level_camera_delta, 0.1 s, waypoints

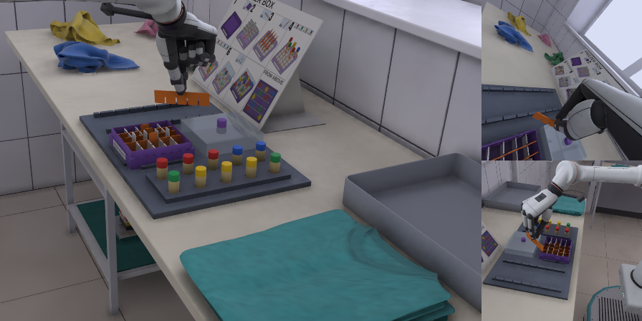R -106 464 1335, 8 99 10, 27 -12 96, 0, tips 21 57 176, 23 74 178, 9 64 89, -14 60 79, -31 60 72. Base. Camera 1460, 2 43 90, 100 -5 0

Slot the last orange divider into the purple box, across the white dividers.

R487501458499473500500t501513495i502487496m500500500r500500500l501499500 B500500500
